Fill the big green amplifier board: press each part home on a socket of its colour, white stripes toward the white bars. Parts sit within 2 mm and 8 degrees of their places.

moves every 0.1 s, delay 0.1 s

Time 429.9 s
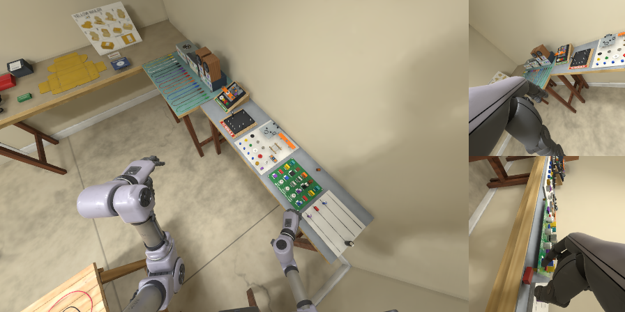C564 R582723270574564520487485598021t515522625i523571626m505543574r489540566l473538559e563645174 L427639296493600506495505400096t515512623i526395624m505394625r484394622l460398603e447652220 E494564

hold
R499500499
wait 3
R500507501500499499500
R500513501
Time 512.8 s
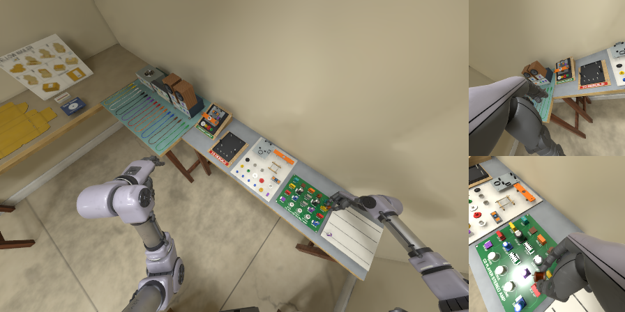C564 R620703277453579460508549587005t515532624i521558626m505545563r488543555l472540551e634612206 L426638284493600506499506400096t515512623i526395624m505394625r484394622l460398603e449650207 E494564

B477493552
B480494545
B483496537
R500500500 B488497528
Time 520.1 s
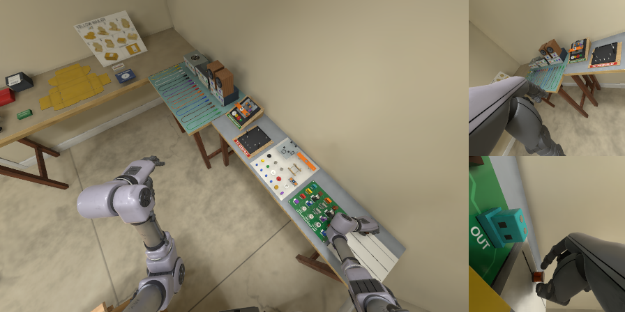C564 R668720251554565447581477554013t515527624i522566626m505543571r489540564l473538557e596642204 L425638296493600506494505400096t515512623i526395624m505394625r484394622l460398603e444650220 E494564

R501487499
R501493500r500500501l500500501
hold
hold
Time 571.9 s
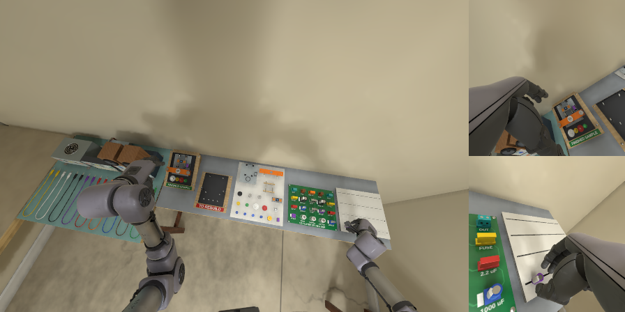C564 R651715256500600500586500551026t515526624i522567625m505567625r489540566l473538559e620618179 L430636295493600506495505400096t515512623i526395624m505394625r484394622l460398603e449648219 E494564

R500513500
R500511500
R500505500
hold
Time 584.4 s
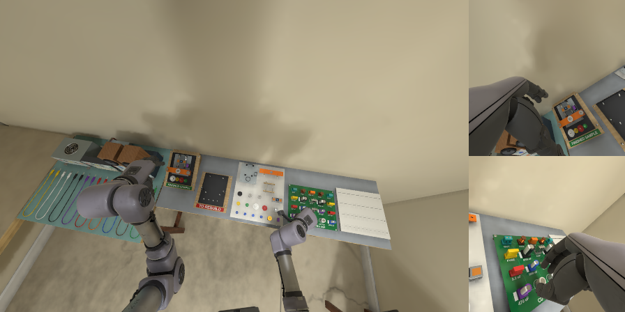C564 R582707270514599509585484550026t515527624i522567625m505567625r489541566l473538560e552644173 L426639295493600506495505400096t515512623i526395624m505394625r484394622l460398603e446651219 E494564

R538497494498500503500
R545499492498500503500
R549500491498500504500
R550501490497500504500
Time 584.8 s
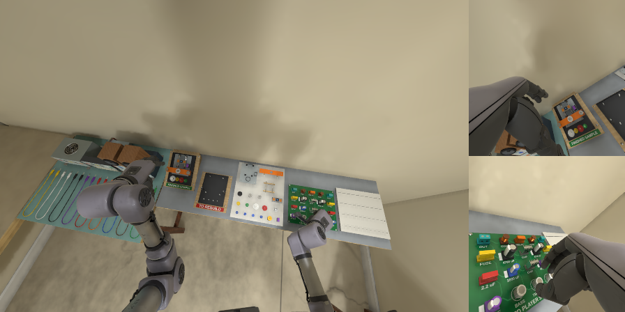C564 R601706266508600505586491551026t515527624i522567625m505567625r489541566l473538560e581639171 L426639295493600506495505400096t515512623i526395624m505394625r484394622l460398603e446651219 E494564

R548502491497500503500
R541505493498501503500
R534507494498501503500
R526511495498500502500
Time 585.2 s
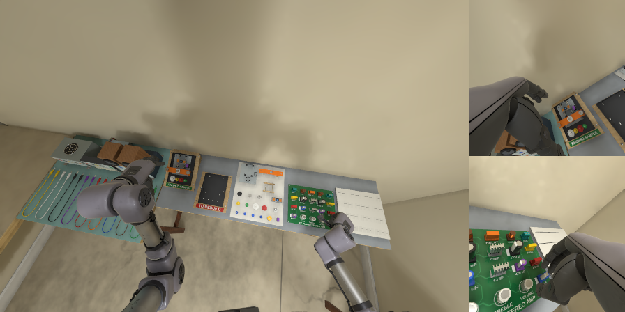C564 R624705261502600502586497550026t515527624i522567625m505567625r489541566l473538560e608625172 L430636295493600506495505400096t515512623i526395624m505394625r484394622l460398603e449648219 E494564

R518514497499500501500
R507515499
R502513500
R500508500500500500500
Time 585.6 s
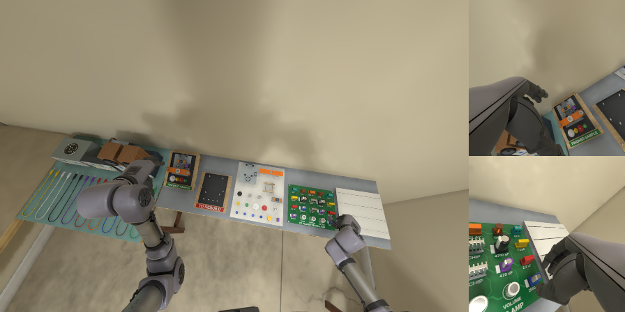C564 R630711260500600500586500550026t515527624i522567625m505567625r489541566l473538560e609626174 L430636295493600506495505400096t515512623i526395624m505394625r484394622l460398603e449648219 E494564

hold
hold
hold
R504500502499500501500
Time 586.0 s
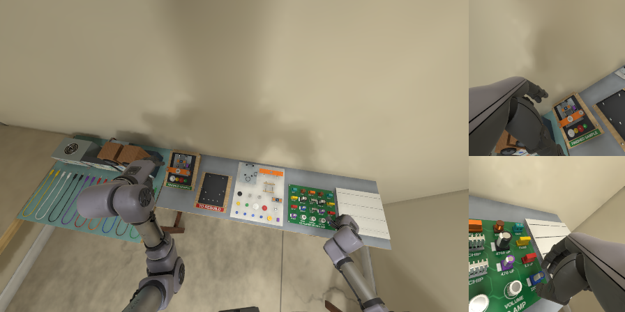C564 R631712260500600500586500550026t515527624i522567625m505567625r489541566l473538560e608626174 L430636295493600506495505400096t515512623i526395624m505394625r484394622l460398603e449648219 E494564

R507501503498500502500
R506506503
R503512502
R500514501
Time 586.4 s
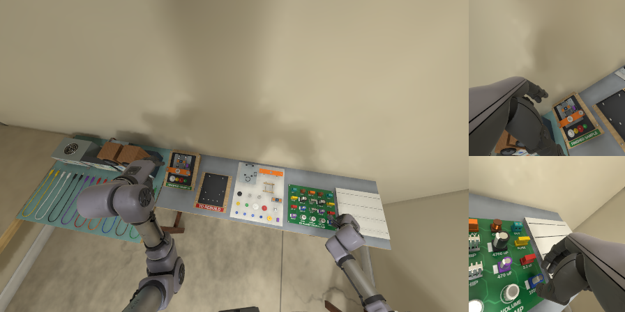C564 R633715261498600498586502550026t515527624i522567625m505567625r489541566l473538560e609627177 L430636294493600506495505400096t515512623i526395624m505394625r484394622l460398603e449648219 E494564

R500511500
R500506500
R500502500
hold
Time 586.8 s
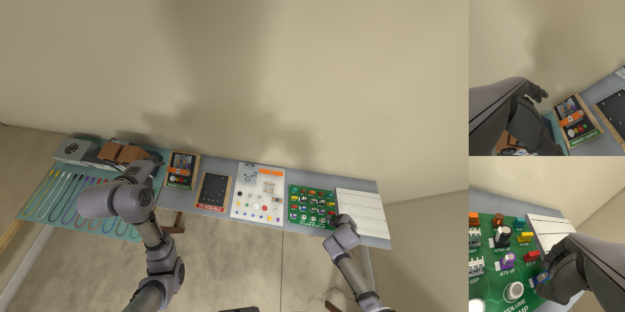C564 R630721262498600499586502551026t515527624i522567625m505567625r489541566l473538560e604632179 L427639295493600506495505400096t515512623i526395624m505394625r484394622l460398603e446651219 E494564

hold
Rt500504500i500497500m500497500
Rt500505500i500496500m500496500
Rt500505500i500496500m500496500
Rt500504500i500496500m500496500
Rt500504500i500496500m500496500
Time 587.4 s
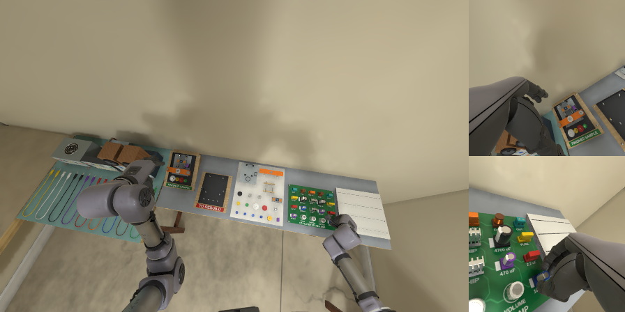C564 R633718261498600499586502550017t515532624i522563625m505563625r489541566l473538560e607629178 L430636295493600506495505400096t515512623i526395624m505394625r484394622l460398603e449648219 E494564

Rt500504500i500496500m500496500
Rt501500500i500496500m500496500
Rt500499500i500501500m500496500
Rt501511497i500495499m500496499l500500499
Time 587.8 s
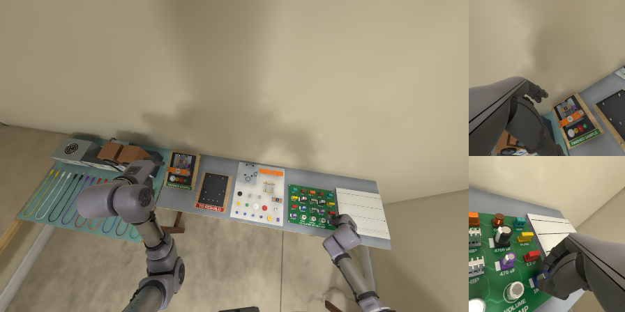C564 R633718261498600499586502550012t515533625i522560626m505558625r489541566l473538560e607629178 L430636295493600506495505400096t515512623i526395624m505394625r484394622l460398603e449648219 E494564

Rt504533486i499485494m500488493r500500498l500500498
Rt506541478i498480491m500483490r500500497l500500497
Rt506538479i498480491r500500497
Ri498479491m500482490r500500497l500500498
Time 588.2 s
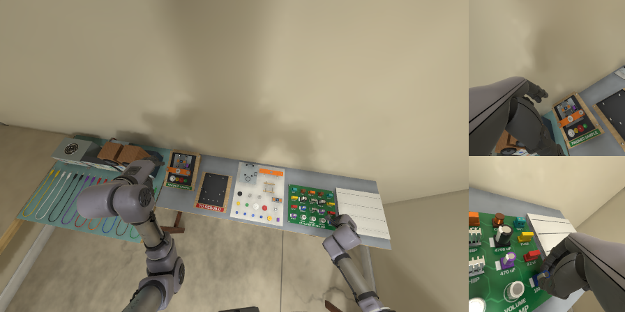C564 R629721262498600499586502551006t514537624i521559625m505557625r489541563l473538557e604632179 L426639295493600506495505400096t515512623i526395624m505394625r484394622l460398603e446651219 E494564

Rt506538480r500500497l500500498
R500501500t507538479i498478490m500481489l500500498
R500503500t507539478r500501497l500500498
R499505499t507541476i498477489m500480488l500501498
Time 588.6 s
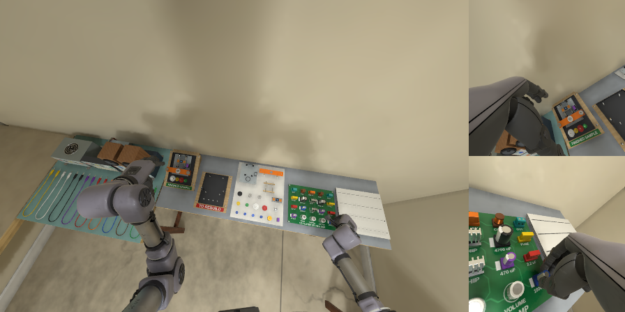C564 R633718261499600499586502550006t514537624i521559625m505557625r489541560l473538555e606630178 L430636295493600506495505400096t515512623i526395624m505394625r484394622l460398603e449648219 E494564

R498506498t508545471i498474487m500478486r500501497l500501498
R498508498499500501500t510549466i498472485m500476484l500501498
R497510498m500475484r500501498l500501498
R497511497
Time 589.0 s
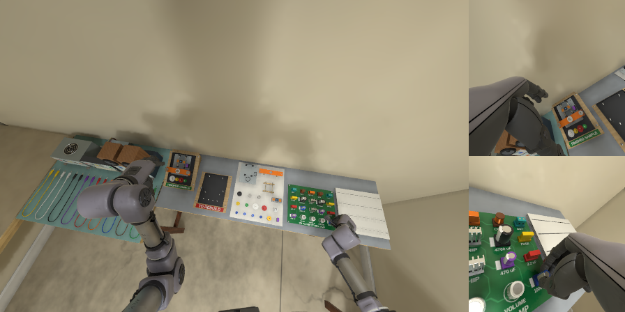C564 R632718261499600498586502551006t514537624i521558625m505557624r488542556l472539552e605630178 L430636295493600506495505400096t515512623i526395624m505394625r484394622l460398603e449648218 E494564

R497511497500500501500t510549465i498473486r500501499l500501499
hold
hold
R498507498
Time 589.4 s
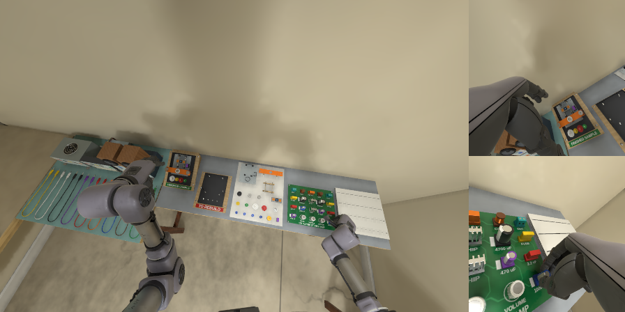C564 R632718261499600499586501551006t513538623i521559625m505557624r488543556l472540551e605630177 L430636295493600506495505400096t515512623i526395624m505394625r484394622l460398603e449648218 E494564

R499504498
R499501499
R500498500
R500498500
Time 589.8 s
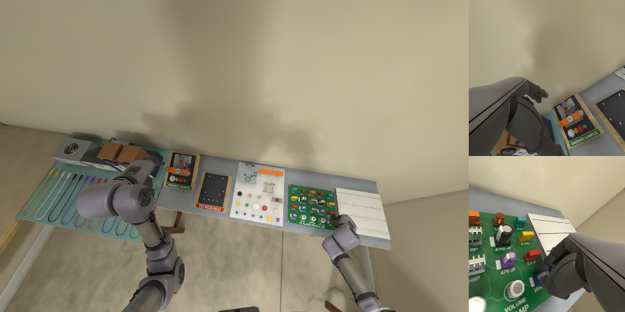C564 R632718261499600498586502551006t513538623i522559625m505558625r488543556l472540551e606630177 L430636295493600506495505400096t515512623i526395624m505394625r484394622l460398603e449648219 E494564

R500498500
Rt510547467i498471485
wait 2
R499499500500499498500
R498500499500499495500
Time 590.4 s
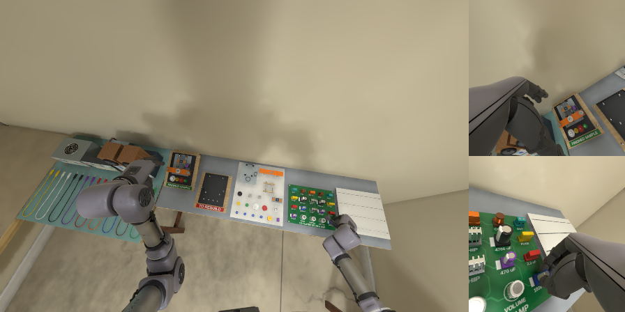C564 R629721262498600498586502551006t513539623i522560625m505558625r488543556l472540551e604632178 L426638295493600506495505400096t515512623i526395624m505394625r484394622l460398603e446651219 E494564

R498501499501499494500
R497503499501499494500
R497505498
R497507498
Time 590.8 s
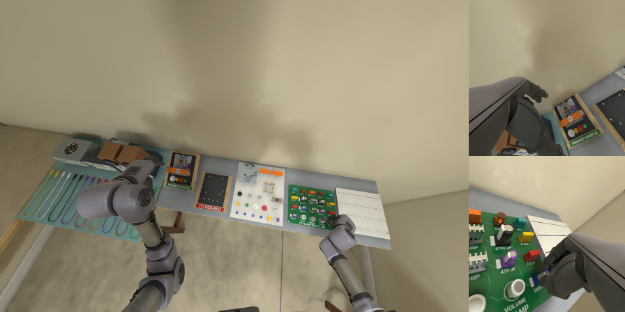C564 R632718261507600499585494552005t513539623i522559625m505558625r488543556l472540551e602632177 L430636295493600506495505400096t515512623i526395624m505394625r484394622l460398603e449648219 E494564

R497508497
R496510497
R496512496
R495514496499500501500
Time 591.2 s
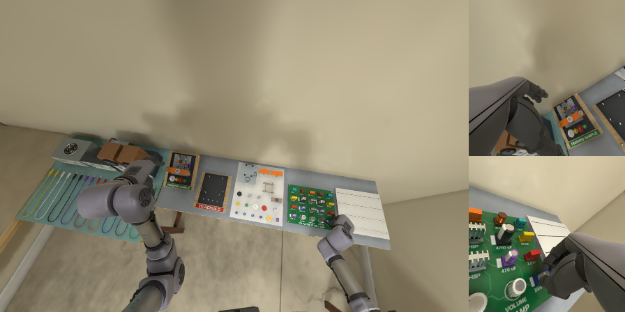C564 R632718261509600500585493552005t513538623i522559625m505558625r488543556l472540551e601633176 L430636295493600506495506400096t515512623i526395624m505394625r484394622l460398603e449648218 E494564

hold
hold
R497509497
R498505497
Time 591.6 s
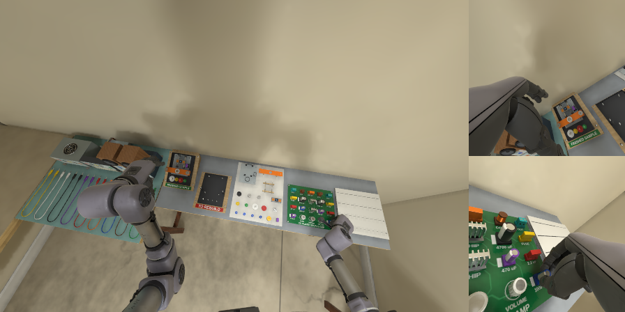C564 R632719261509600500585492553005t513539623i522559625m505558625r488543556l472540551e600633177 L430636295493600506495506400096t515512623i526395624m505394625r484394622l460398603e449648218 E494564

R499501498
R500498499
R500497500
hold
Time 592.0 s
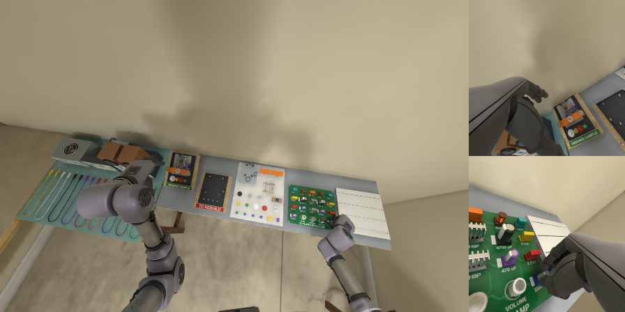C564 R632718261508600499585494552005t513539623i522560625m505558625r488543556l472540551e602632176 L430636295493600506495505400096t515512623i526395624m505394625r484394622l460398603e449648219 E494564

hold
Rt505527487i499484494m500486493
Rt500501500i500499500m500499500
Rt500499500i500501500m500501500
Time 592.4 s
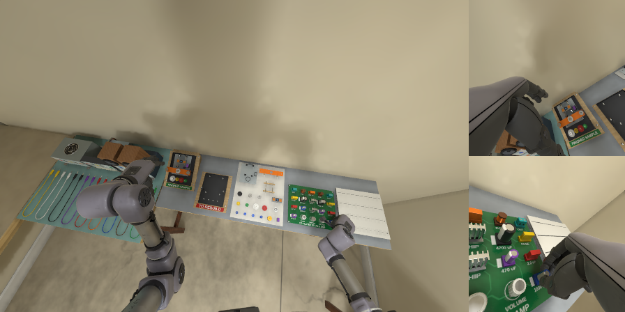C564 R629721262508600499585494552006t514538623i522561626m505559625r488543556l472540551e599635177 L426638295493600506495505400096t515512623i526395624m505394625r484394622l460398603e446651219 E494564

hold
Rt500500499i500500499m500500499
Ri500500499m500501499
Rt500496499i500503499m500504499
Rt501491501i501506500m500507500r500498505l500499504
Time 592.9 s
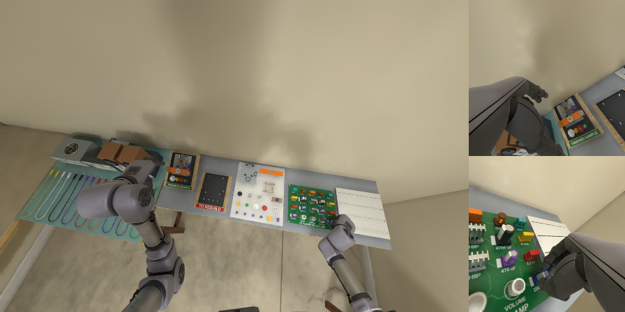C564 R632717261508600499585494552012t514536623i522563625m505561625r488543556l472540551e602632176 L430636295493600506495505400096t515512623i526395624m505394625r484394622l460398603e449648219 E494564

Rm500506500r500499505
Rt501495501i500502500m500502500r500499505l500499505
R500497499i500498500m500499500r500499505l500499504
R500491500r500499505l500499504
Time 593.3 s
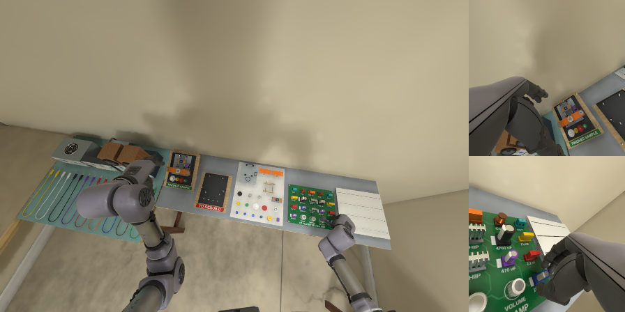C564 R632717261508600499585494552025t515527624i522568625m505567625r488541561l473539556e603631176 L430636295493600506495505400096t515512623i526395624m505394625r484394622l460398603e449648219 E494564

R500484500r500499504
R500479500
R501479500
R501483500
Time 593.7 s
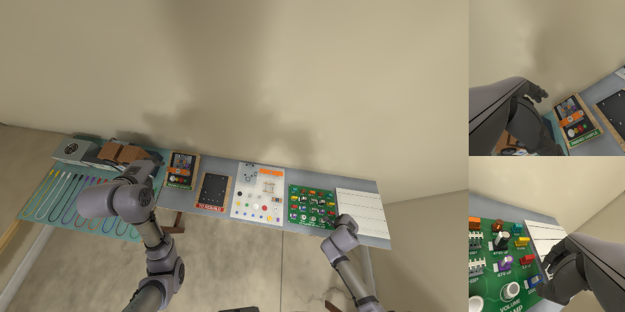C564 R632710261508600499585494552024t515527624i522566625m505566625r489540566l473538559e608626174 L430636295493600506495505400096t515512623i526395624m505394625r484394622l460398603e449648219 E494564

R500490500
R499496500
hold
hold
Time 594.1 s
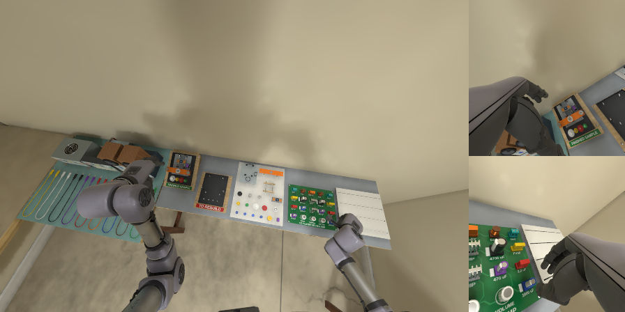C564 R632706261508600499585494552024t515527624i522566625m505566625r489540566l473538559e610624174 L430636295493600506495505400096t515512623i526395624m505394625r484394622l460398603e449648219 E494564

Ri500498500m500498500
Rt500504500i500495500m500495500
Rm500495500
Ri500495500m500495500
Rt500503500i500495500m500495500
Rt500503500i500495500m500495500
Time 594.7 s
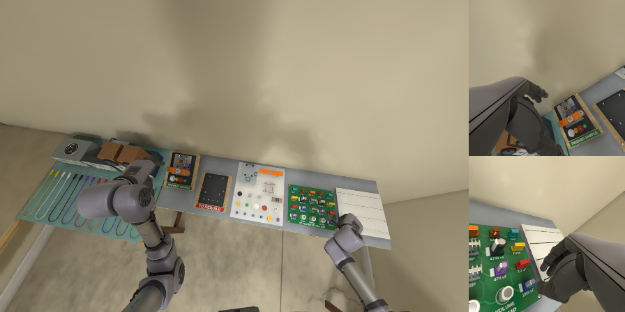C564 R632706261508600499585494552014t515531624i522560625m505560625r489540566l473538559e610625174 L430636295493600506495505400096t515512623i526395624m505394625r484394622l460398603e449648219 E494564

Rt500503501m500497500
Rt500503501
Rt500504500
Rt501509497i500495498m500496498r500500499
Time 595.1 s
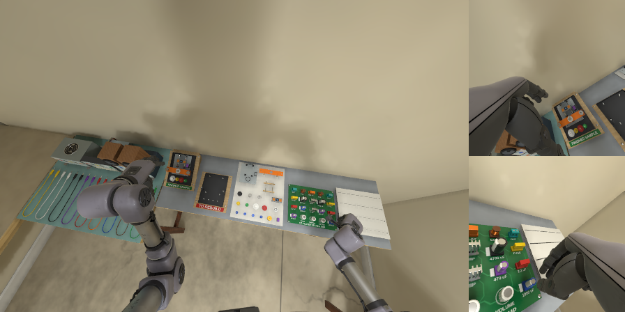C564 R632706261508600499585494552007t515535625i521556625m505556625r489540566l473538559e610625174 L430636295493600506495505400096t515512623i526395624m505394625r484394622l460398603e449648219 E494564

R500501500t500502500i500499500m500499500r500500501
R501504500500500501500i500501500m500501500r500500501
R501509501501500503500m500502501
R502513502501501504500
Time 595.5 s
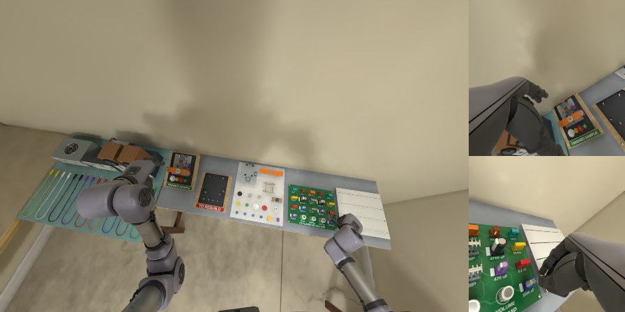C564 R632707261506600499585495552003t515538625i521555625m505555625r489540567l473538559e610625174 L430636295493600506495505400096t515512623i526395624m505394625r484394622l460398603e449648219 E494564

R502514502501501504500r500500499
R502512501500501503500
R502509500500501503500
R500506501
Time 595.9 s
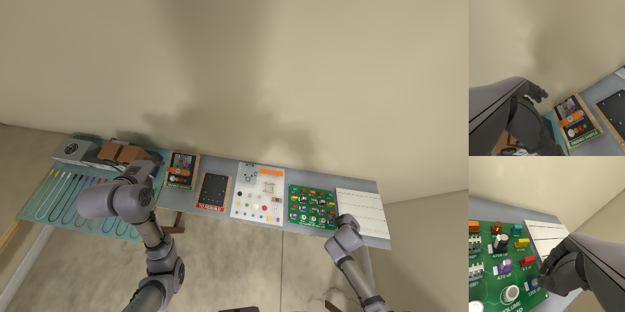C564 R629715262501600500586499551004t515537625i521556625m505556625r489540566l473538559e606630177 L427639295493600506495505400096t515512623i526395624m505394625r484394622l460398603e446651219 E494564

R500505500
R499505499
R499505498
R498506498
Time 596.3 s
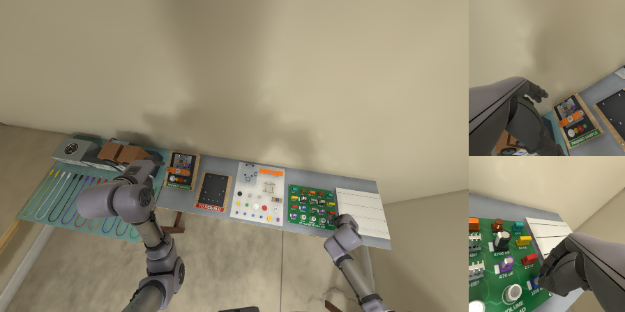C564 R629718263500600500586500551004t515538625i521556625m505556625r489540566l473538559e605631177 L427639295493600506495505400096t515512623i526395624m505394625r484394622l460398603e446651219 E494564

R498508498
R498511497
R497511497
R498508497i500500501
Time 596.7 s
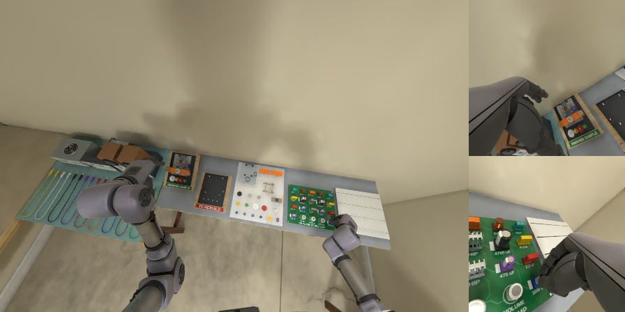C564 R632715262500600500586500551004t515538624i521556625m505557626r489540566l473538559e606629176 L430636295493600506495506400096t515512623i526395624m505394625r484394622l460398603e449648218 E494564

R499503498
R500499499i500499500m500497499
R501495500
R502491500t500500499
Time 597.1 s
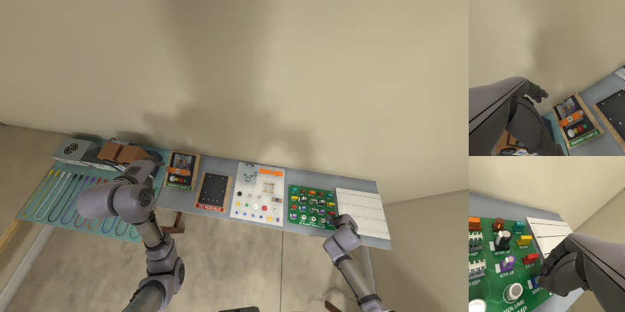C564 R632715261500600500586500551005t515538625i521557626m505558626r489540566l473538559e607628176 L430636295493600506495505400096t515512623i526395624m505394625r484394622l460398603e449648219 E494564

R501488500m500497499
R500487500t500501500m500500501
R500488501t500500501m500501501
R500493500m500501500
